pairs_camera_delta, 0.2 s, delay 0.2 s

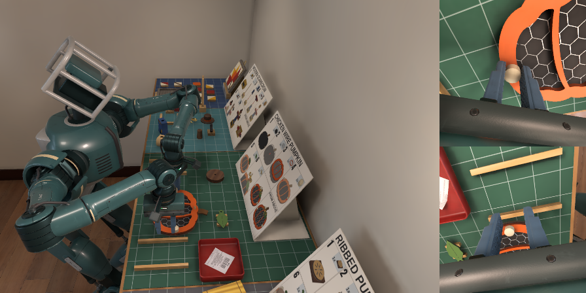R -160 244 987, -4 83 55, -99 3 -11, 30. L -167 161 1246, -4 83 56, -42 49 -76, 21. Base. Camera 863, 4 -83 -55

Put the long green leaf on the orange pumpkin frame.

R: position x=+1 y=+0 z=+1 rotation rx=+0.0 ry=+0.2 rz=+0.1 | L: position x=+0 y=+1 z=+1 rotation rx=-0.4 ry=+0.1 rz=-0.1 grip=+10
